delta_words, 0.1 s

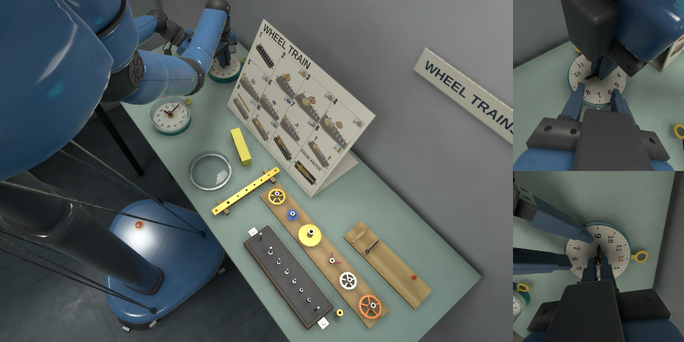R -127 911 941, 0 100 1, 79 -1 62, 11. L -180 912 952, 73 67 -14, -20 1 -98, 50. Base. Camera 955, -1 88 47, 100 1 0

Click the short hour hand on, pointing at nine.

R down 9 tipaway 0 close 11 L right 1 down 3 away 3 tipaway 0 B500500500
